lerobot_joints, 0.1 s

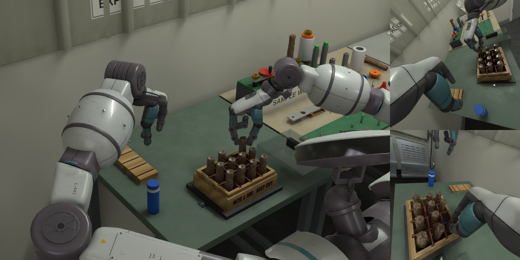R joints 119 63 -66 110 101 -68 5, 704 -208 135, -15 16 -98, 70 71 1, 8, tips 21 37 153, 24 74 155, 9 56 79. L joints 140 46 -79 99 105 -71 -5, 758 96 253, 0 0 -100, -49 87 0, 34, tips 21 -20 153, 21 -95 155, 9 -54 93. Torso joints 243. Base. Camera -321 857 1126, 64 -54 -55, -63 -78 3
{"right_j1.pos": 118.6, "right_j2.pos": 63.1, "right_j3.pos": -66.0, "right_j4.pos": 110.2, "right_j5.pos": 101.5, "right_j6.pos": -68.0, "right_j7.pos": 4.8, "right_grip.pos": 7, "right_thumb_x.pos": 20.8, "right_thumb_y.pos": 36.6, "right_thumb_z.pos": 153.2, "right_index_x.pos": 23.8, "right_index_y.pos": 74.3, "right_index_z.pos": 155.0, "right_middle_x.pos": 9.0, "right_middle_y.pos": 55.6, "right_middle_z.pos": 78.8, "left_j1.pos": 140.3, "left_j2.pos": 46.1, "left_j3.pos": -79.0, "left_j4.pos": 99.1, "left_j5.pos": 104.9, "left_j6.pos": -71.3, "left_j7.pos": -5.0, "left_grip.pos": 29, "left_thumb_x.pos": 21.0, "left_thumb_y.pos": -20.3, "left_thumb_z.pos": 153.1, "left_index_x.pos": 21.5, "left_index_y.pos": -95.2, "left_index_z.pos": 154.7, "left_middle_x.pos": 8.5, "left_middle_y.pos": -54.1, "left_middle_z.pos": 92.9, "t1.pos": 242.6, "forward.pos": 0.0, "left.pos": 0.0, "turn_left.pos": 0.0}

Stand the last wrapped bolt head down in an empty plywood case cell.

{"right_j1.pos": 116.6, "right_j2.pos": 63.2, "right_j3.pos": -65.7, "right_j4.pos": 108.6, "right_j5.pos": 103.8, "right_j6.pos": -67.0, "right_j7.pos": 3.1, "right_grip.pos": 0, "right_thumb_x.pos": 23.2, "right_thumb_y.pos": 55.8, "right_thumb_z.pos": 147.2, "right_index_x.pos": 26.7, "right_index_y.pos": 55.1, "right_index_z.pos": 148.5, "right_middle_x.pos": 9.0, "right_middle_y.pos": 55.6, "right_middle_z.pos": 78.8, "left_j1.pos": 140.3, "left_j2.pos": 46.1, "left_j3.pos": -79.0, "left_j4.pos": 99.1, "left_j5.pos": 104.9, "left_j6.pos": -71.3, "left_j7.pos": -5.0, "left_grip.pos": 29, "left_thumb_x.pos": 21.2, "left_thumb_y.pos": -19.9, "left_thumb_z.pos": 153.1, "left_index_x.pos": 21.1, "left_index_y.pos": -94.5, "left_index_z.pos": 154.7, "left_middle_x.pos": 8.5, "left_middle_y.pos": -54.2, "left_middle_z.pos": 92.8, "t1.pos": 242.7, "forward.pos": -0.1, "left.pos": 0.2, "turn_left.pos": 0.0}
